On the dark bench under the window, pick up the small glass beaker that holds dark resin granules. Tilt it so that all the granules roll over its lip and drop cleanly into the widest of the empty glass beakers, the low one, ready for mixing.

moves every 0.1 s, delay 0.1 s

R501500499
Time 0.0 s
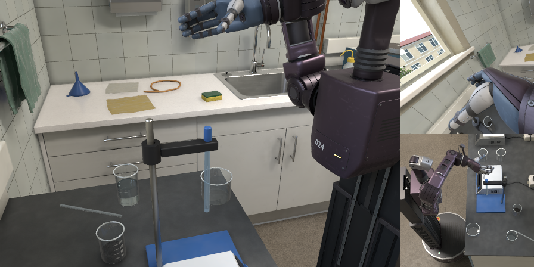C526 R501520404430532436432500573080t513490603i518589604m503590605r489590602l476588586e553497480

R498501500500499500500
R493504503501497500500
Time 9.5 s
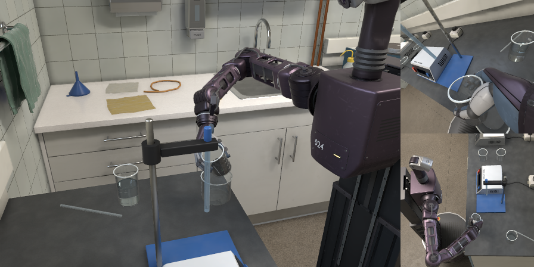C526 R514619455562554443422547460047t513508604i517566605m503570605r489571602l477566591e545571543

R529502541509497490500
R525502538508498491500t498535491m501489498
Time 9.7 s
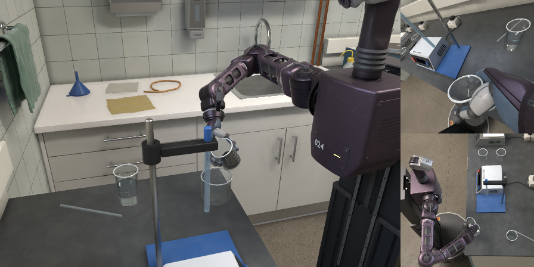C526 R523620467568553449428557461047t513508604i517566605m503570605r489571602l477566591e557568547

R519502529506498493500
R512502519504499495500
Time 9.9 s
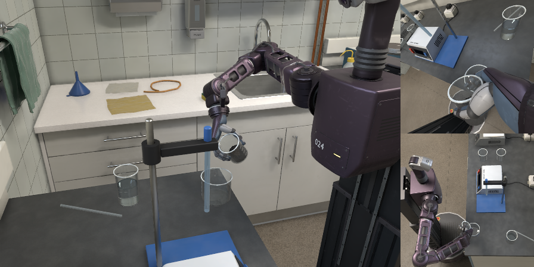C526 R528620475572551453431563464047t513508604i517566605m503570605r489571602l477566591e562566548

R506501509
R502501503
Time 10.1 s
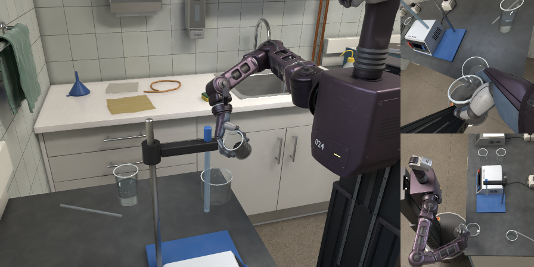C526 R530620477573550454433565464047t512508604i517566605m503570605r490571602l477567591e563566548

R500500500501499500500
hold
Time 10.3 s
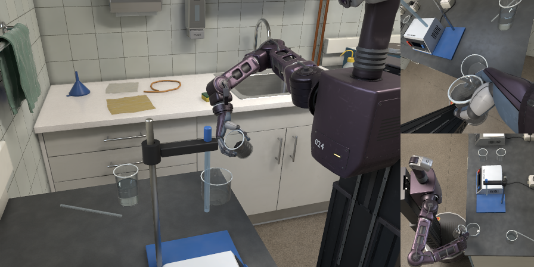C526 R531620479574550454434566465047t512508604i517566605m503570605r490571602l477567591e564566548

hold
hold
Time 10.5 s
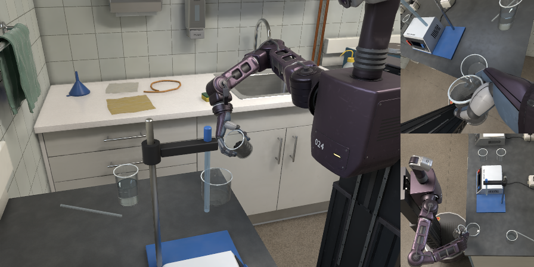C526 R530620479574550455434566465047t512508604i517566605m503570605r490571602l477567591e564566548

Rt503538490i500480496m500487498r500495500l500497501
hold
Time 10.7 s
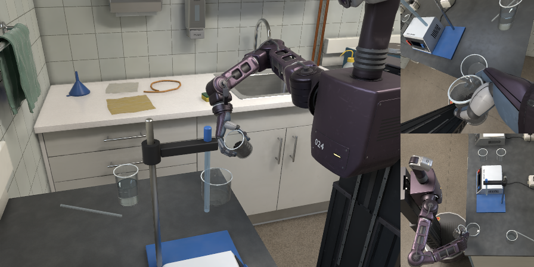C526 R530620479574550455434566465047t512508604i518566605m503570605r490571602l477567591e564566548

hold
Rl501498500
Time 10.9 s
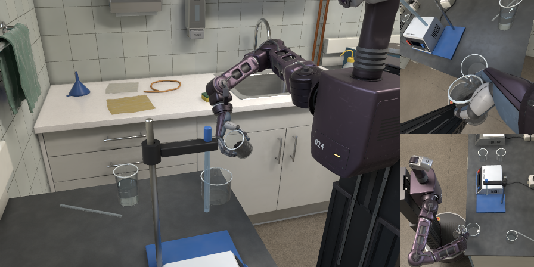C526 R530620479574550455434566465047t513508604i518566605m503570605r489571602l476567592e564566548

hold
hold
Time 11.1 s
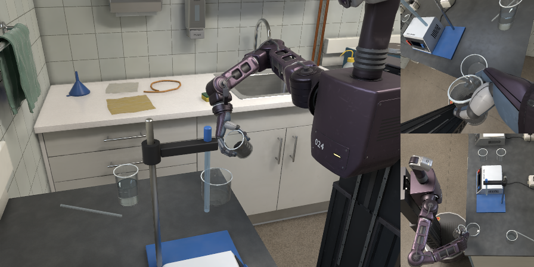C526 R530620479574550455434566465047t513508604i518566605m503570606r489571602l477567592e564566548

hold
hold
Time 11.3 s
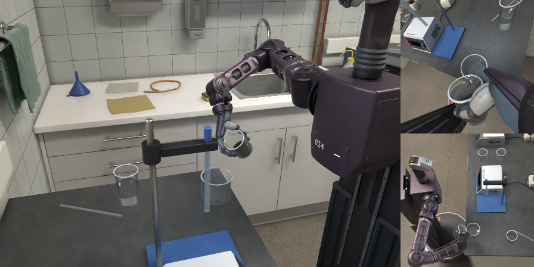C526 R530620479574550455434566465047t513508604i518566605m503570606r489571602l477567592e564566548

hold
R500500497502502498500
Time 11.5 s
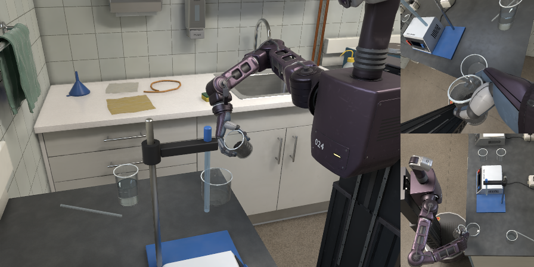C526 R530620479574550455434566465047t513508604i518566605m503570606r489571602l477567592e564566548

R501500496503505497500
R502500493505509494500
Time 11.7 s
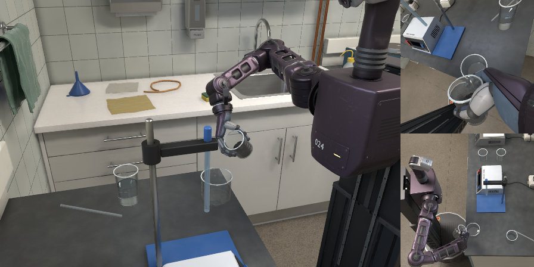C526 R530620478574550455434568467047t513508604i518566605m503570606r489571602l477567592e564565548

R502500491507512492500
R501501489508513490500
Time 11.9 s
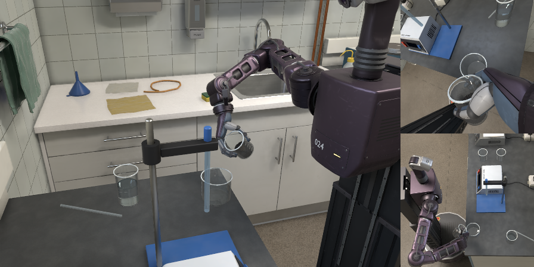C526 R531620477573549452435570472047t513508604i518566605m503570606r489571602l477567592e563565548

R500501488507514489500
R499500488506514488500
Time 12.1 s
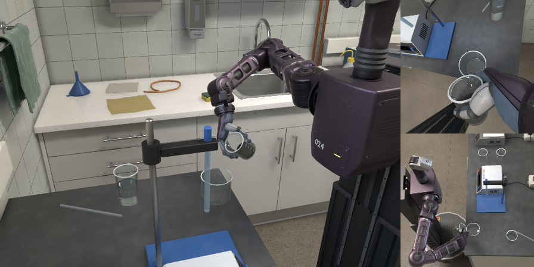C526 R531621475572546448438576482047t513508604i518566605m503570606r489571602l477567592e562565548

R499500489506513488500
R498501489506513487500
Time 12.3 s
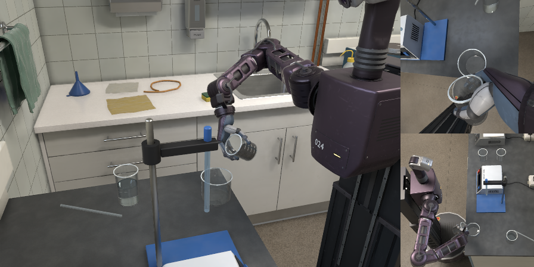C526 R531621472569542441445583494047t513508604i518566605m503570606r489571602l477567592e558565547

R497501489505514486500
R496502490504513486500
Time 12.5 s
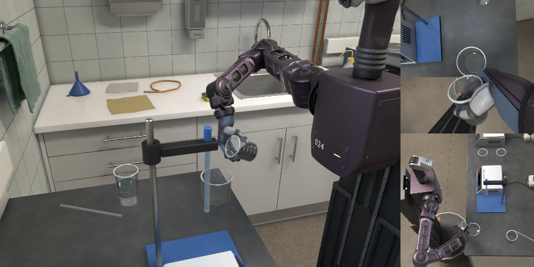C526 R530621470567537436453588503047t513508604i518566605m503570606r489571602l477567592e555566546

R496502491504512487500
R497502492503511487500
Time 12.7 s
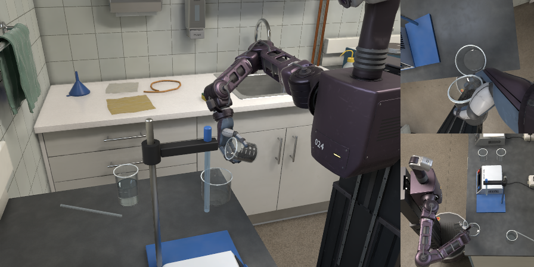C526 R529621468565533431463592509047t513508604i518566605m503570606r489571602l477567592e552567545

R497501493502510488500
R497501494502509489500
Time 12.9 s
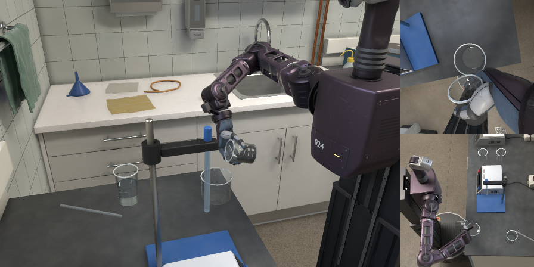C526 R528621466562528427473595513047t513508604i518566605m503570606r489571602l477567592e550568545

R497501495502509490500
R497501495502508490500
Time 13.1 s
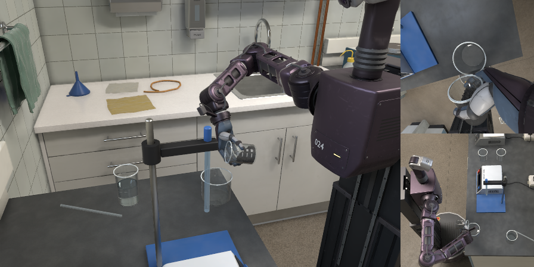C526 R528622465559524423481597516047t513508604i518566605m503570606r489571602l477567592e549568544

R498500496501507491500
R498499496500506492500
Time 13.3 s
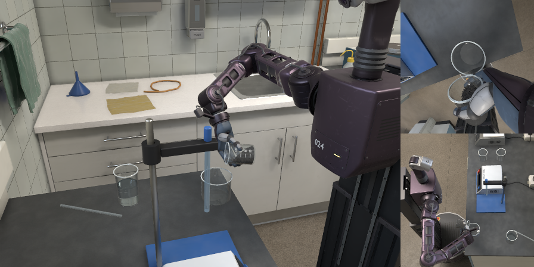C526 R527622464556521420489598518047t513508604i518566605m503570606r489571602l477567592e548569544

R498500497500505493500
R499500497501504493500
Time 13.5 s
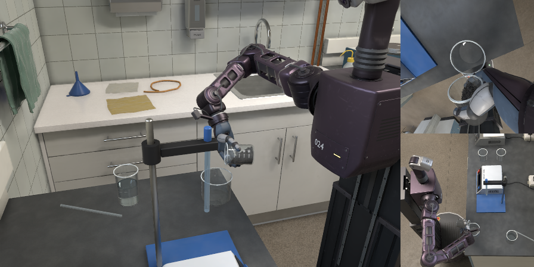C526 R526621464554518417496598518047t513508604i518566605m503570606r489571602l477567592e547569544

R499501497501505493500
R498501497500505493500
